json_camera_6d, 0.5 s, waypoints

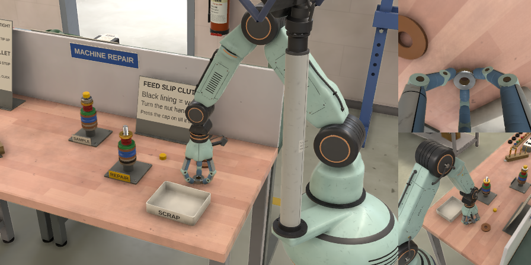R -1 148 1702, -2 86 51, -4 51 -86, 34, tips 0 -25 146, 21 12 146, -22 13 146. Base. Camera 1000, 1 -86 -50
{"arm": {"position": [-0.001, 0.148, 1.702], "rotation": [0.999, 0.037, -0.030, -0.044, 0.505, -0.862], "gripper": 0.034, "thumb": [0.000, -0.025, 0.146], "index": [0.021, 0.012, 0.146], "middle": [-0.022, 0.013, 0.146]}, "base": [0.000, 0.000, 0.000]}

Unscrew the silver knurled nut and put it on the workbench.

{"arm": {"position": [-0.001, 0.149, 1.703], "rotation": [0.999, 0.033, -0.022, -0.036, 0.505, -0.862], "gripper": 0.071, "thumb": [0.000, -0.045, 0.146], "index": [0.040, 0.023, 0.146], "middle": [-0.039, 0.023, 0.146]}, "base": [-0.001, 0.000, 0.000]}
